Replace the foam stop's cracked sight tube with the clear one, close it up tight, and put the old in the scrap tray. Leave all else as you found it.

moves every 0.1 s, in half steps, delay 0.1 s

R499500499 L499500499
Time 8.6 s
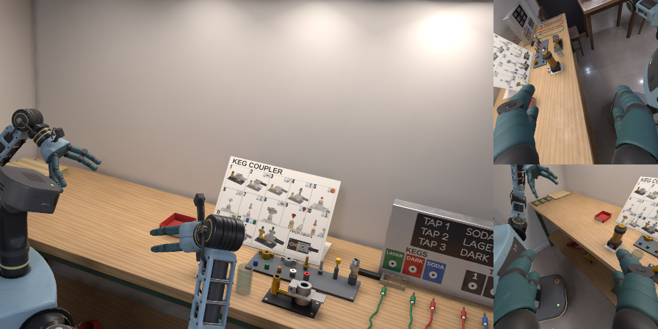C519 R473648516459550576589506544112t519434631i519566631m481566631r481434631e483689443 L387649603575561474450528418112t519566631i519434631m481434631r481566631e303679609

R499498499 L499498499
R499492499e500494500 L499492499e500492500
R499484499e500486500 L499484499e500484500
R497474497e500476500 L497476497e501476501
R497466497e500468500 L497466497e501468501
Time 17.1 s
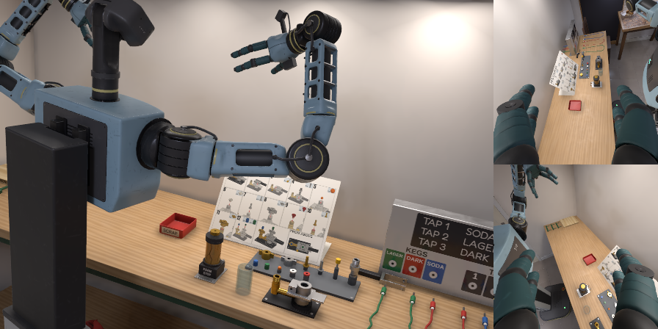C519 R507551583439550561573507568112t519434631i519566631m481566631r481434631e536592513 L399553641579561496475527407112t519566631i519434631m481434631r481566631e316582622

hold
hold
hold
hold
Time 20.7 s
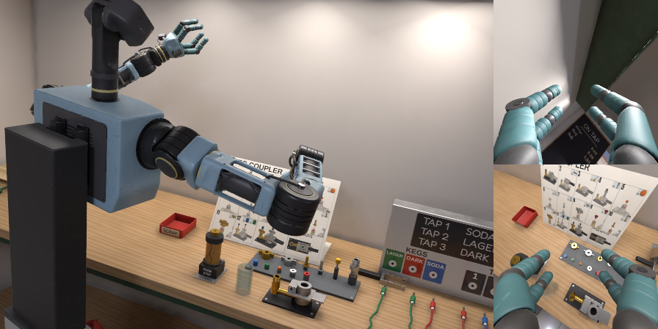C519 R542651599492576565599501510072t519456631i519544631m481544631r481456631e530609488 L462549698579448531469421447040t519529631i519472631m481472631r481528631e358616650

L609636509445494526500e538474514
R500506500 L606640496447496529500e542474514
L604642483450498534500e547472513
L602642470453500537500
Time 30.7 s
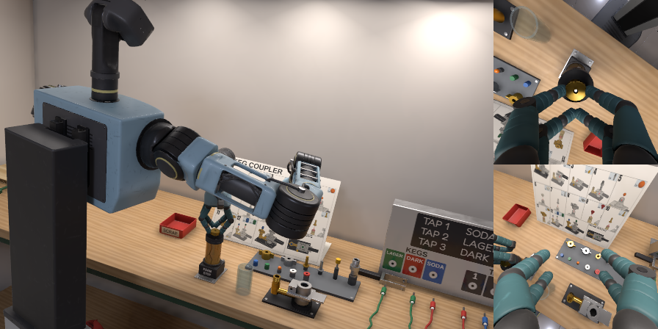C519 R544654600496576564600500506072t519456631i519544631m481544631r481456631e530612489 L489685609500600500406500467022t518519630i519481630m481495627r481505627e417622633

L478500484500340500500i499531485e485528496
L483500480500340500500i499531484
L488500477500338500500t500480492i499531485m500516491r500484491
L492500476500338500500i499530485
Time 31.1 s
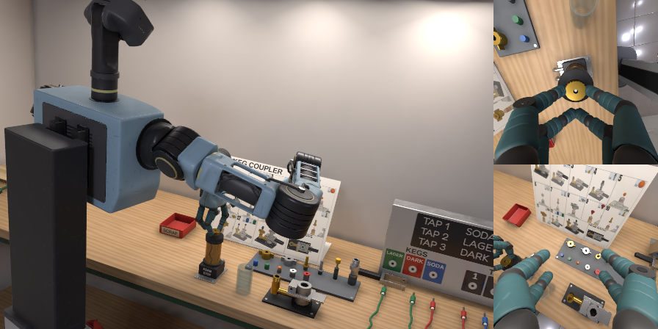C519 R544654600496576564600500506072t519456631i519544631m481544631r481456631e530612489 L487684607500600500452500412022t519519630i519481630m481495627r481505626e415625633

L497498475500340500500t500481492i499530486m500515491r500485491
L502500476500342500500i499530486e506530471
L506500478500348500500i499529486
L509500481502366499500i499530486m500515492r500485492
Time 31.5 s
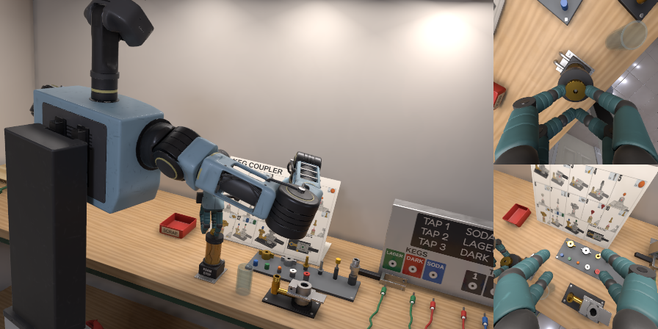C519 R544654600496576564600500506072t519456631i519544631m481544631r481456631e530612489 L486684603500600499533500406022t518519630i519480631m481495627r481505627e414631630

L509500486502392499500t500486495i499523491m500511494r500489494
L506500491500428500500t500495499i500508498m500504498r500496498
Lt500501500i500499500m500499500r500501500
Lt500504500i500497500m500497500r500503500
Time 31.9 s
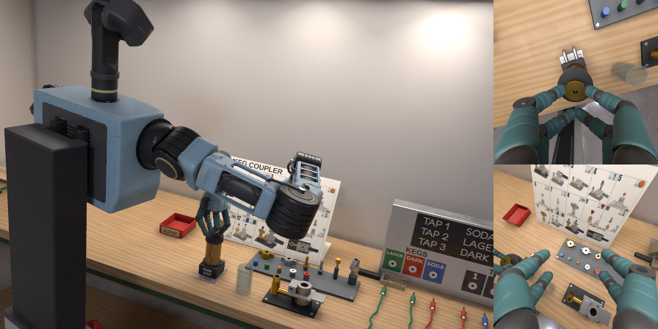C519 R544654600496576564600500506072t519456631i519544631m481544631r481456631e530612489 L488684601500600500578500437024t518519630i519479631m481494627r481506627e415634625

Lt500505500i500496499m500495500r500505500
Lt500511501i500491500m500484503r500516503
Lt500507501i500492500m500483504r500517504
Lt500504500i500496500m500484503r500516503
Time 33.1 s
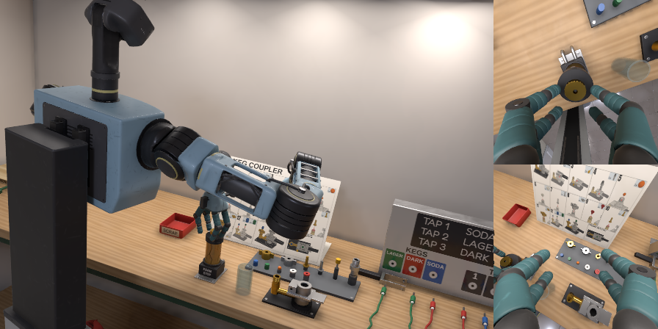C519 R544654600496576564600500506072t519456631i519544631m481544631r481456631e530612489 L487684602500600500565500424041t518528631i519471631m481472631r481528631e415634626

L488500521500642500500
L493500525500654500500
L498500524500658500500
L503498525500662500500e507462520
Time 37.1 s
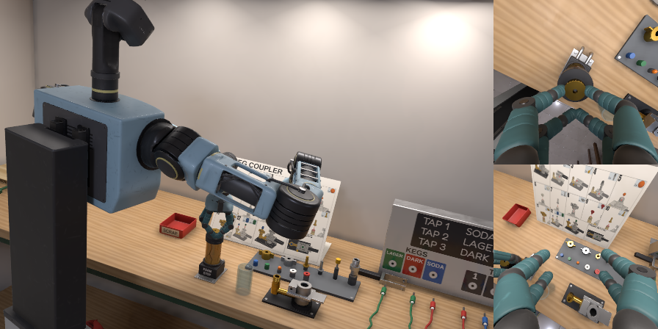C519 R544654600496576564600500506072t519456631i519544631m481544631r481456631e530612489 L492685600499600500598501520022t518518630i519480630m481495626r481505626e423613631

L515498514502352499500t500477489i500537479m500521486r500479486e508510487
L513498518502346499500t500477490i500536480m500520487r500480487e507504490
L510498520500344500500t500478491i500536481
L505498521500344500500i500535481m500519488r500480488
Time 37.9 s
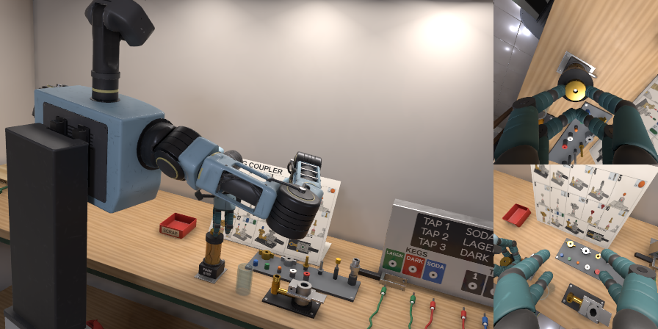C519 R544654600496576564600500506072t519456631i519544631m481544631r481456631e530611489 L495684606500600500478500598022t518519630i519480630m481495626r481505626e424616630

L483498517500344500500m500517490r500483490e484510512
L478498514500344500500t500479492i500532484e482512513
L475498511500342500500e479516513
L474498505500342500500e479516513
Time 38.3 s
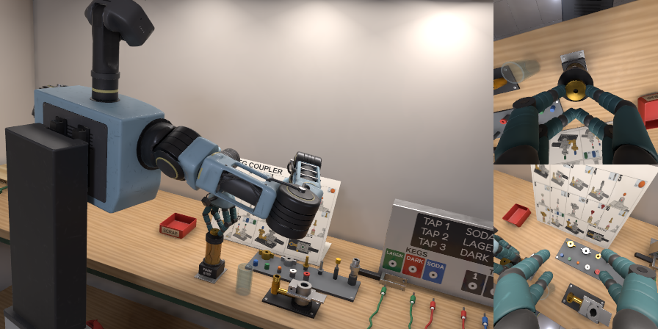C519 R544654600496576564600500506072t519456631i519544631m481544631r481456631e530611489 L493684609500600500414500551022t519519630i519480630m481495626r481505626e421618631

L473498500502342499500e480522510
L474498495502344499500t500480492i500531485m500516491r500484491e480524507
L476498491500344500500t500481492i500530485m500515491r500485491e481528501
L478498487500342500500i500530486e483528497
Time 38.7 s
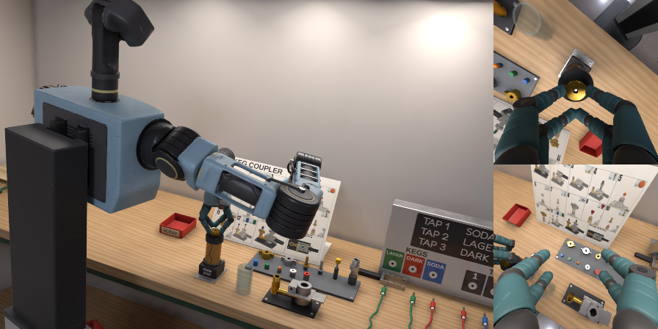C519 R544654600496576564600500506072t519456631i519544631m481544631r481456631e530612489 L489684609500600500404500472022t518519630i519480630m481495626r481505626e418621633

L480498483500342500500i500529487m500514492r500485492e488528494
L485498479500342500500
L488500477502344499500
L494498475502344499500
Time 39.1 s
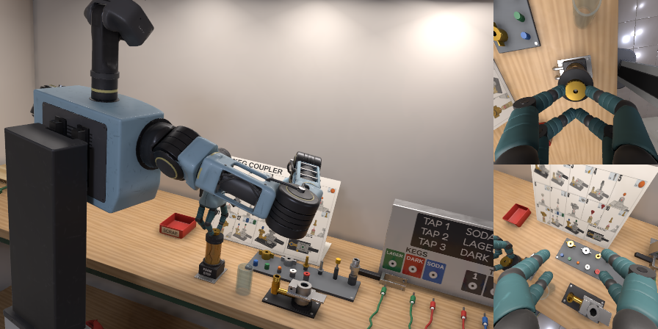C519 R544654600496576564600500506072t519456631i519544631m481544631r481456631e530611489 L487684607499600500456500410023t518519630i519480631m481495626r481505627e415625633

L499498476502346499500
L502500476499350498500t501482493r500486492e504530475
L505500479499370498500
L507498485500394500500t501487496i500522491m500510495r500490495
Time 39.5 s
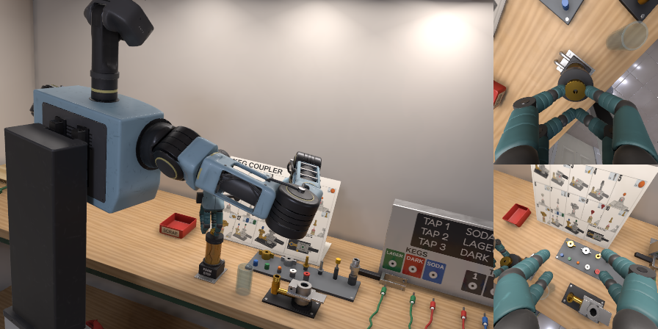C519 R544654600496576564600500506072t519456631i519544631m481544631r481456631e530612489 L486684603500600500533500406023t518519630i519480631m481495626r481505627e415631630

L503498490500430500500t500495499i500508498m500503499r500496499
Lt499501500i500499500m500499500r500501500
L499500498t499503500i500497500m500497500r500503500
Lt500505500i500495500m500495500r500505500
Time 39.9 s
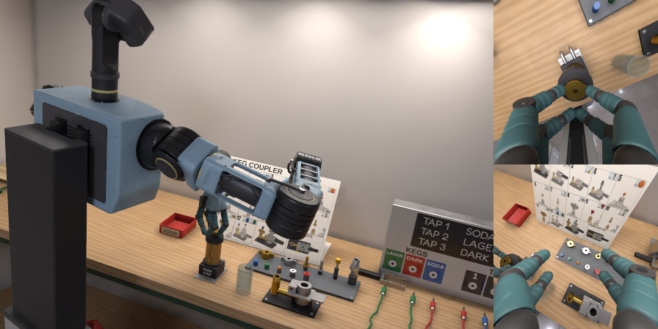C519 R544654600496576564600500506072t519456631i519544631m481544631r481456631e530612489 L487684601500600500566500425026t518520631i519478631m481493627r481507627e415633627

Lt500510500i500491499m500484502r500516502
Lt501508500i500493499m500483503r500517503
Lt501504500i500497500m500484503r500516503
Lm500490502r500510502
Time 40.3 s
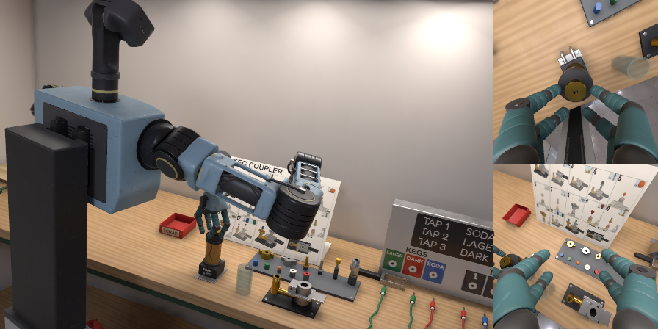C519 R544654600496576564600500506072t519456631i519544631m481544631r481456631e530612489 L487684602500600500567500425042t518529631i519471631m481480629r481520629e415633627

hold
L497498500500502500500m500497501r500503501
L496498501500516500500
L494498505500538500500
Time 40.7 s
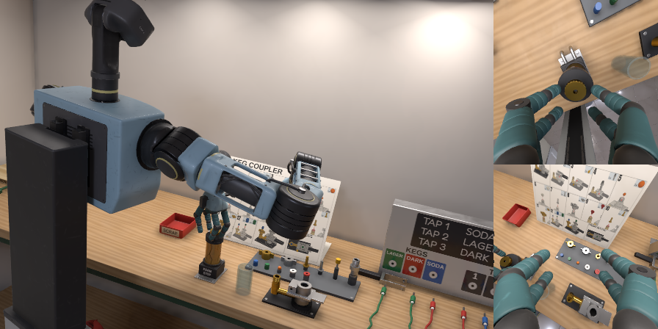C519 R544654600496576564600500506072t519456631i519544631m481544631r481456631e530612489 L487684602500600500566500425041t519529631i519471631m481472631r481527631e415633627

L492498509500568500500
L491500514500594500500
L491500519500620500500e498470524
L494498522500638500500e499466526
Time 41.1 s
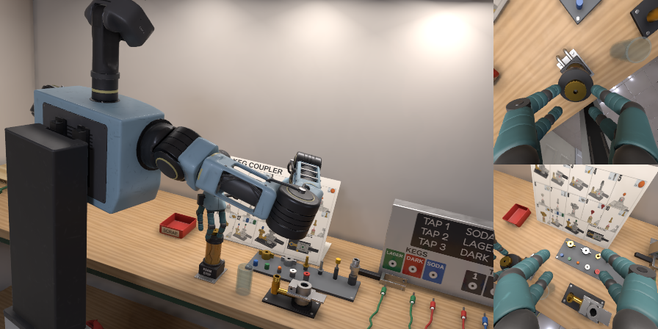C519 R544654600496576564600500506072t519456631i519544631m481544631r481456631e530612489 L487684603500600500537500407041t519529631i519472631m481472631r481528631e415632629

L497498522500648500500e503462525
L502498523500654500500e505464521
L507498520500656500500e509466513
L511498519498656501500e513468508
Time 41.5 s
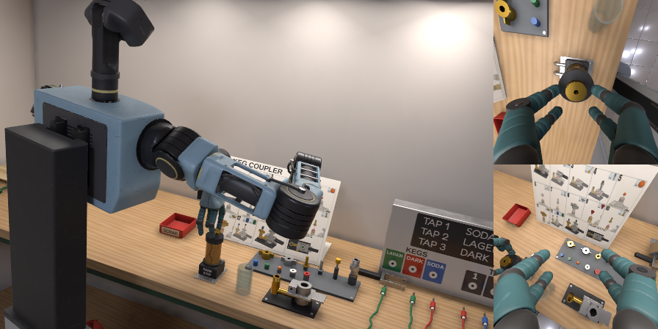C519 R544654600496576564600500506072t519456631i519544631m481544631r481456631e530612489 L487684606500600500462500408041t519529631i519472631m481472631r481528631e415627633

L513498515498656501500e517470503
L517498513500656500500e519472499
L520498507499658498500e521474495
L520500503500658500500e523476491
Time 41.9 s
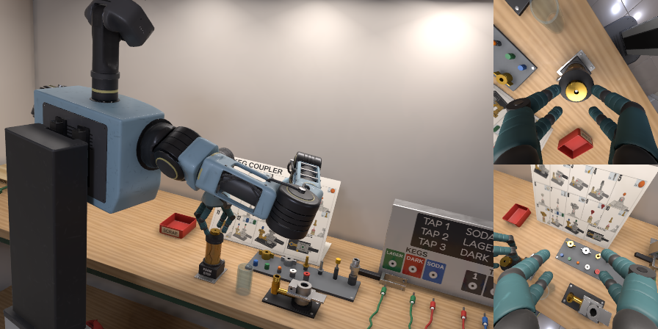C519 R544654600496576564600500506072t519456631i519544631m481544631r481456631e530611489 L490684609500600500403500475041t519529631i519472631m481472631r481528631e417621633

L520498497500658500500e525478487
L520498493500656500500e525482484
L519498489500656500500e525480484
L515498484500656500500
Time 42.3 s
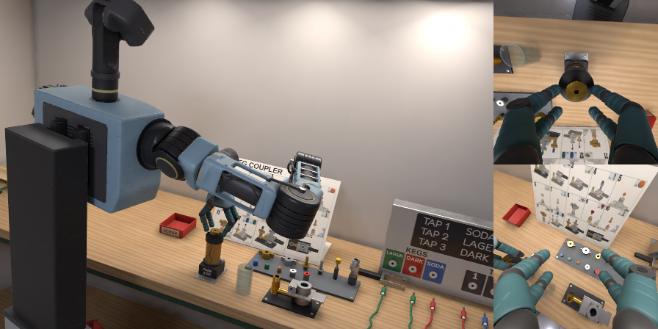C519 R544654600496576564600500506072t519456631i519544631m481544631r481456631e530611489 L493684608500600500411500545041t519529631i519472631m481472631r481528631e420618632

L511498482500658500500
L507498480500658500500
L502500476500658500500
L497498475500656500500e510488493
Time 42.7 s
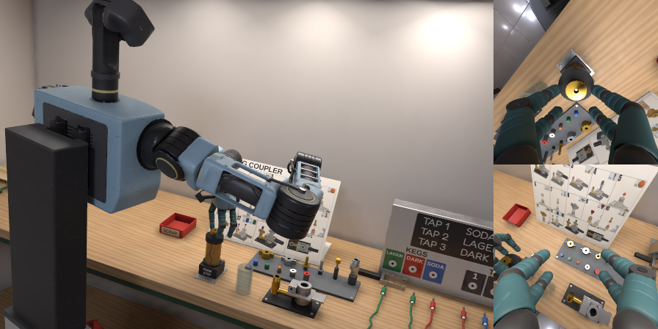C519 R544654600496576564600500506072t519456631i519544631m481544631r481456631e530612489 L495684606500600500472500596041t519529631i519472631m481472631r481528631e423616630

L494498475500656500500e509484496
L489498478500656500500e507482500
L485498479500656500500
L481498484500656500500
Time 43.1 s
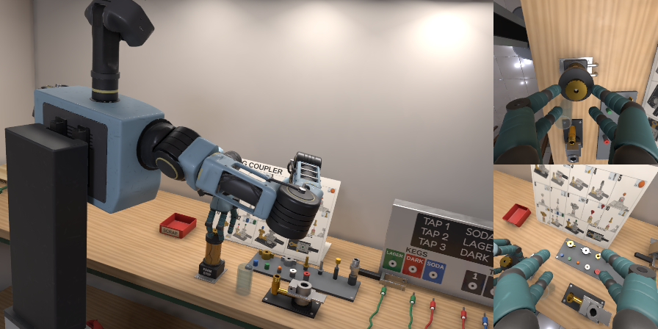C519 R544654600496576564600500506072t519456631i519544631m481544631r481456631e530612489 L495684602500600500551500586041t519529631i519472631m481472631r481528631e424614629

L478498487500654500500
L476500491500650500500t500495501i500506500m500506500r500494500
L475500493500630500500t500489501i500511500m500511500r500489500
L480500497500606500500t500489500
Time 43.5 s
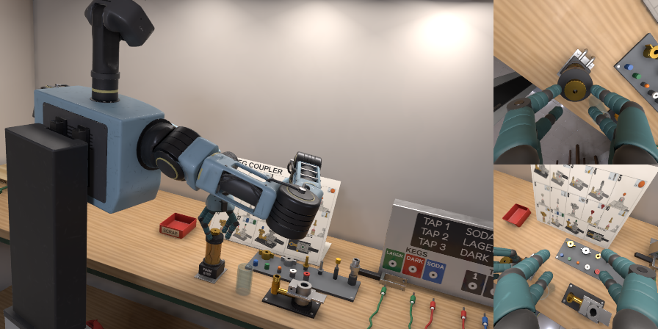C519 R544654600496576564600500506072t519456631i519544631m481544631r481456631e530612489 L492684600500600500597500523037t519527631i519474631m481474631r481526631e424613631

L487498499500568500500t500490497i500516495m500516495r500484495
L492498499500538500500t500479490i500534483m500533483r500467483
Lt500470483i500545469m500541471r500459471
Lt500473486i500542473m500529480r500470479
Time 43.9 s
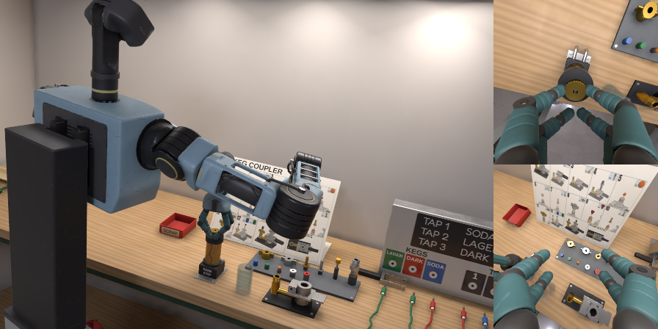C519 R544654600496576564600500506072t519456631i519544631m481544631r481456631e530612489 L490684600500600500599500485023t519519630i519480631m481495626r481505626e422612632

Lt500474487i500541475m500524484r500476484
L497496500500500500500t499475488i500540476m500523485r500477485
Lt499476489i500539477m500522486r500478486
Li500539478m500521487r500478486
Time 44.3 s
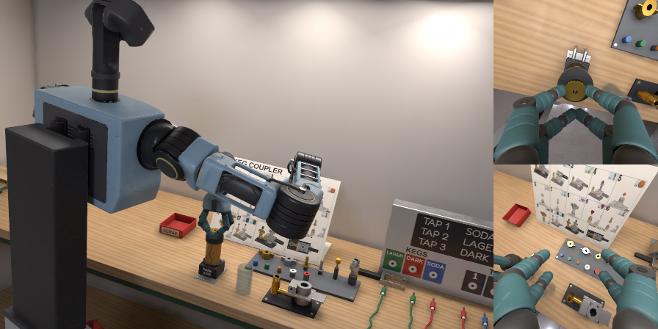C519 R544654600496576564600500506072t519456631i519544631m481544631r481456631e530612489 L490684600500600500599500484022t519518630i519480631m481495626r481505626e422612632

L497498500500498500500t500478490i500537479m500520488r500480487
L499498498500484500500i500537480m500519488r500480488e505494496
L502496499500462500500t500479491i500536481m500519489r500481489
L507496500502432499500m500518489
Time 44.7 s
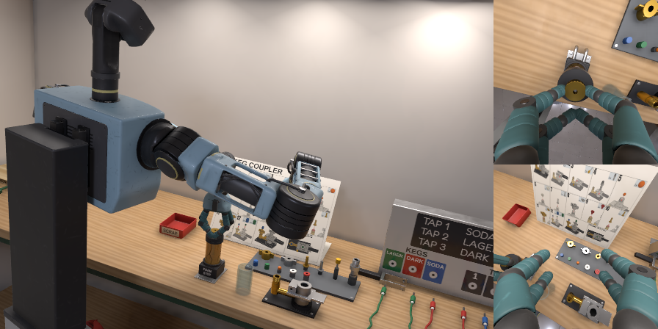C519 R544654600496576564600500506072t519456631i519544631m481544631r481456631e530612489 L490684600500600500599500488022t518518630i519480631m481495626r481505626e423612632

L511496502502406499500i500535481r500482489
L515498504502380499500t500480492i500534482m500517490
L516498508502362499500i500533483r500483490
L517498513502350499500t501481493m500516491r500484491e508508487
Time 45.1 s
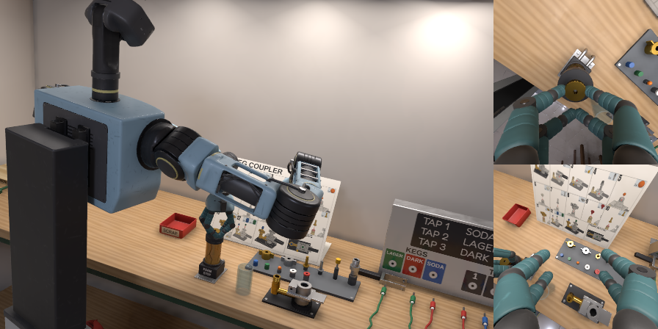C519 R544654600496576564600500506072t519456631i519544631m481544631r481456631e530612489 L492684600500600500593500536022t518519630i519480631m481495626r481505626e424613631

L515496517500346500500i500532484m500515491e509504488
L511496519500344500500t501481493m500515492r500485492
L505496521500344500500t500482493i500531485m500514492r500486492
L499498523502344499500t500483493i500530486m500513493
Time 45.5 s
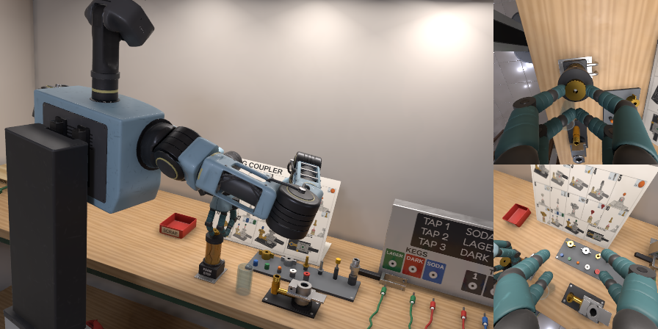C519 R544654600496576564600500506072t519456631i519544631m481544631r481456631e530612489 L495684603499600500539501592023t519519630i519480631m481495626r481505627e425614629

L495498524502344499500t500483494i500529487m500512494r500488493
L491498522502342499500t500484494i500528487m500511494e489510508
L487496519502342499500i500527488r500489494
L483498517500342500500
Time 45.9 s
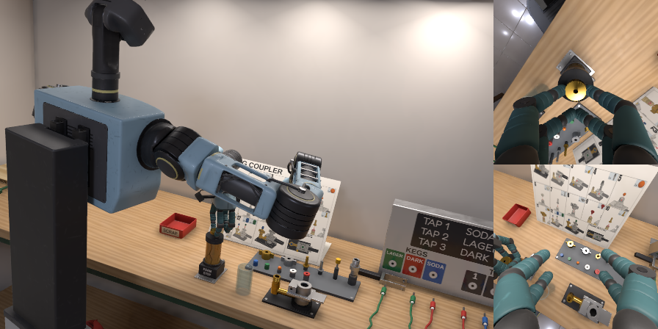C519 R544654600496576564600500506072t519456631i519544631m481544631r481456631e530612489 L495684607500600500450500587023t519519631i519480631m481494627r481505627e423616631

L479498515500344500500t500484495m500510495r500490495
L475498511500344500500
L475498506500344500500i500526489e478518511
L474498502500342500500t500485494i500525489e480516510
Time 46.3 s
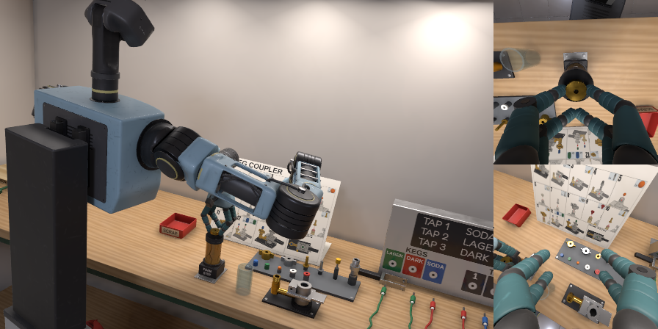C519 R544654600496576564600500506072t519456631i519544631m481544631r481456631e530612489 L492684609500600500405500533023t519520631i519481631m481494627r481505627e420618632

L473498497500342500500t500486495i500523490m500508496r500492496
L474498492500342500500i500522491m500507497r500493496
L476498488500342500500
L480498483502344499500
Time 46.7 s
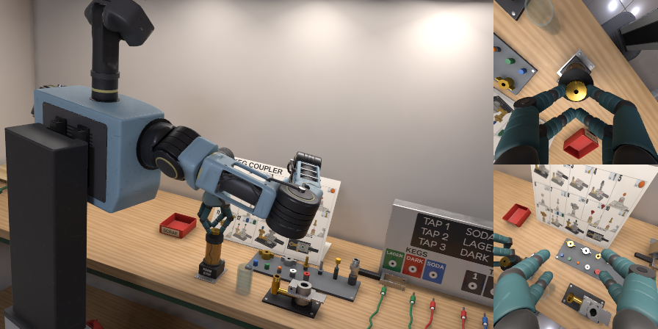C519 R544654600496576564600500506072t519456631i519544631m481544631r481456631e530611489 L489684609500600500412500453023t519520631i519481631m481494627r481506627e417621634

L483498480502344499500e490528493
L488498477502344499500e493528488
L492498476500342500500e500526483
L497498475500344500500
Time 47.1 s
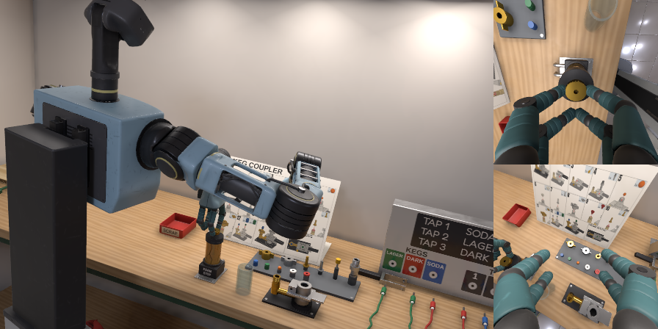C519 R544654600496576564600500506072t519456631i519544631m481544631r481456631e530612489 L486684606500600500474500403023t519520631i519480631m481494627r481506627e415626633

L502498476500350500500
L505498479502370499500
L505498484502394499500t500490497i499517494m500506498r500494498
L503498490502430499500t500497499i500506498m500502499r500498499
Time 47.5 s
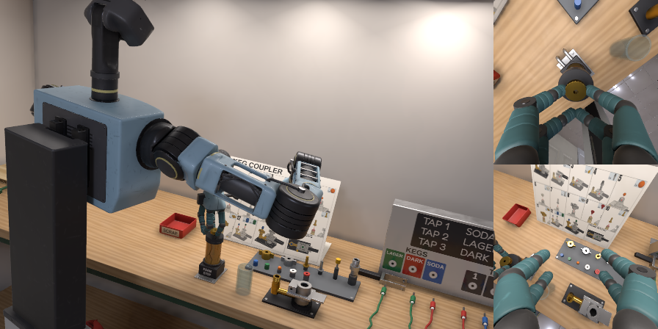C519 R544654600496576564600500506072t519456631i519544631m481544631r481456631e530612489 L487684602499600500548500412023t519520631i519480631m481494627r481506627e415631629

L501498494t500501500i500499500m500499500r500501500
Lt500504500i500497500m500497500r500503500
Lt500505500i500496500m500495500r500505500
Lt500510500i500491499m500484502r500516502
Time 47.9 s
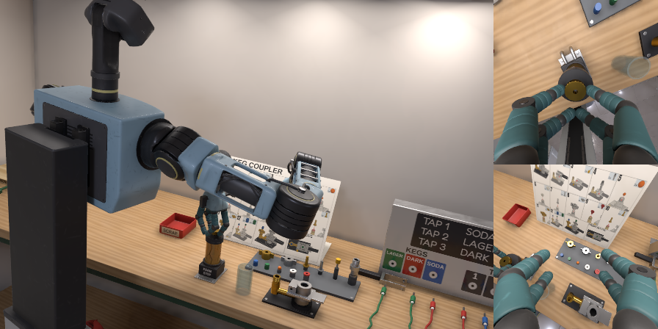C519 R544654600496576564600500506072t519456631i519544631m481544631r481456631e530612489 L487684602500600500566500425029t518522631i519477631m481492627r481508627e415633627

Lt500506500m500483503r500517503
Lt500503500i500496500m500485503r500515503
Lm500490502r500510502
hold
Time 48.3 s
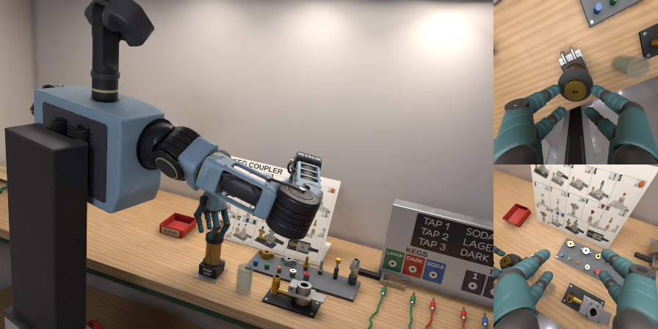C519 R544654600496576564600500506072t519456631i519544631m481544631r481456631e530612489 L487684601500600500567500425042t518529631i519470631m481476630r481524630e415633627

L497500500499502498500i500501500
L496498501499518498500
L494498505500538500500
L492498509500568500500r500501500e500480517
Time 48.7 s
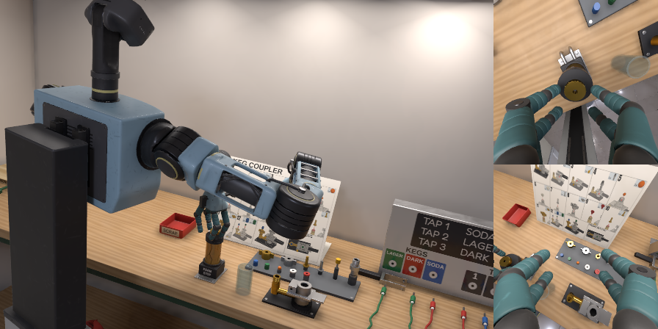C519 R544654600496576564600500506072t519456631i519544631m481544631r481456631e530612489 L487684601500600500564500423041t518529631i519471631m481472631r481528631e415633627

L491500514500594500500e499474523
L491500519500620500500e499470526
L494498522500638500500e501468524
L497498522500648500500e505466521
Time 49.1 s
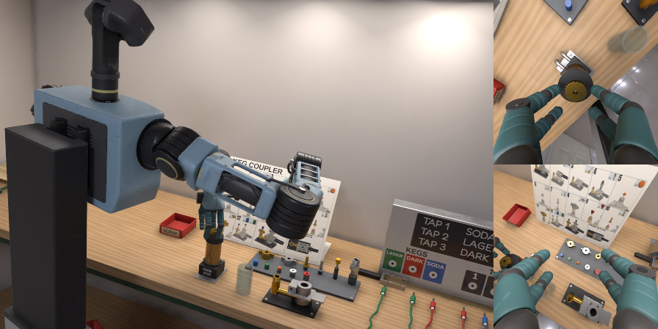C519 R544654600496576564600500506072t519456631i519544631m481544631r481456631e530612489 L487684604500600500520500402041t518529631i519471631m481472631r481528631e415630630

L501498522498654501500
L505498521498656501500
L510498520500656500500
L515498517500656500500
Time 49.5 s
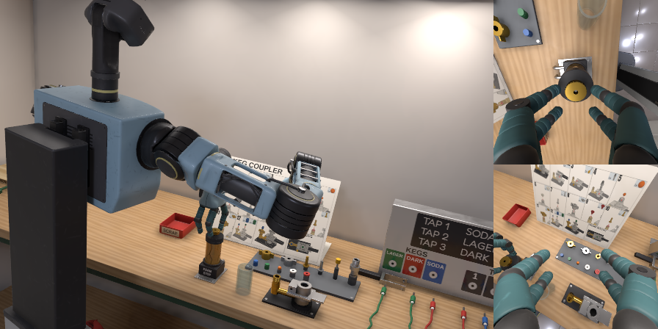C519 R544654600496576564600500506072t519456631i519544631m481544631r481456631e530612489 L487684607500600500443500418041t518529631i519471631m481472631r481528631e415625633

L518498511500656500500
L520498507500658500500e525470494
L521498502500658500500e526472491
L522498499500658500500e526474488
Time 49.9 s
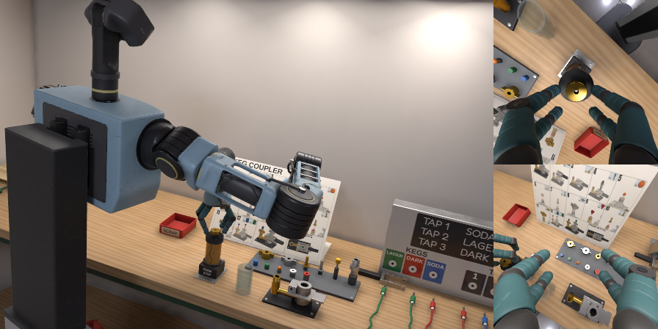C519 R544654600496576564600500506072t519456631i519544631m481544631r481456631e530612489 L490684609500600500401500485041t518529631i519471631m481472631r481528631e417621633

L520498493500656500500e524478485
L517498490500656500500e524480485
L514498485500656500500e523484483
L511498482500656500500e521486485
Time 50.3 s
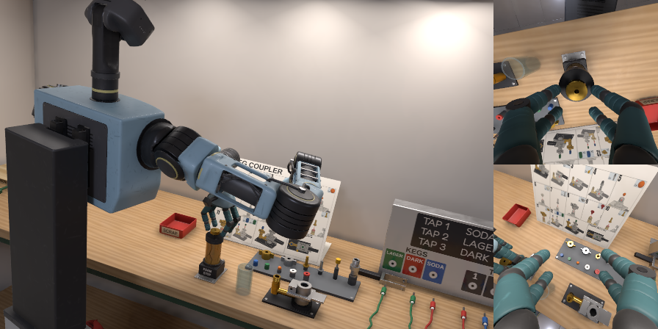C519 R544654600496576564600500506072t519456631i519544631m481544631r481456631e530611489 L494684608500600500422500562041t518529631i519471631m481472631r481528631e421617632

L509498478500658500500e518490484
L502500476500658500500e516488488
L499498476500658500500e511488492
L492498476500656500500e509488496
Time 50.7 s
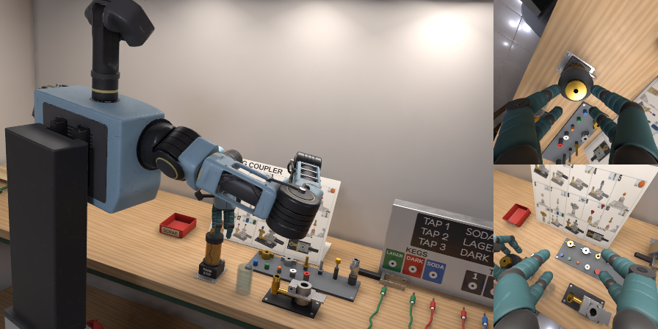C519 R544654600496576564600500506072t519456631i519544631m481544631r481456631e530612489 L495684605500600500493500600041t518529631i519471631m481472631r481528631e424615630

L488498477500656500500e504490499
L483498480500656500500e502488503
L480500483500656500500
L478500487498654501500
